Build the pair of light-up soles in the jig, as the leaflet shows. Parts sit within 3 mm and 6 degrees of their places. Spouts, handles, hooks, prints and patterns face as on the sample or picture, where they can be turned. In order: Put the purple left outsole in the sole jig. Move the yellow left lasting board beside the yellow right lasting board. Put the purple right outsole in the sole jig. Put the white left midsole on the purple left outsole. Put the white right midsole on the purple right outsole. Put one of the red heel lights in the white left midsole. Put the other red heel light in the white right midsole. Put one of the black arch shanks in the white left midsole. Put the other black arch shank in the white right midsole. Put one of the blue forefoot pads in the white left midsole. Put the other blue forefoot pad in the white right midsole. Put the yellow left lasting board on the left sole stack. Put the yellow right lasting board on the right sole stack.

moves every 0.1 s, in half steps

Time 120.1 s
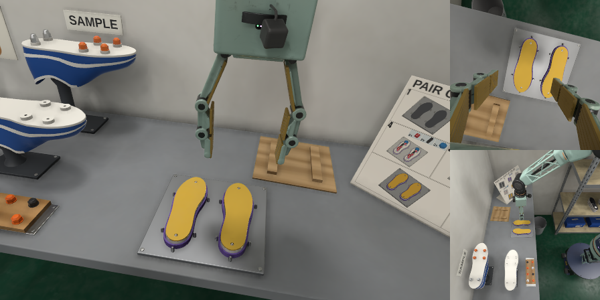C534 R512568355499600500400499506110e473410271

hold
hold
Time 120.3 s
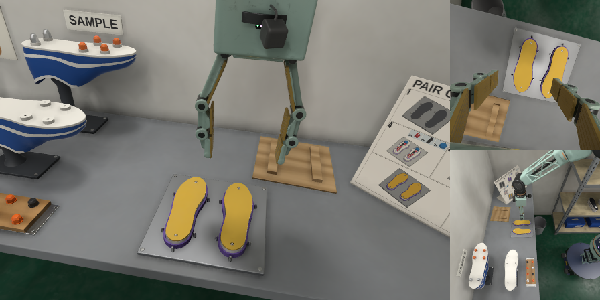C534 R512568355499600500400499506110e473410271

done
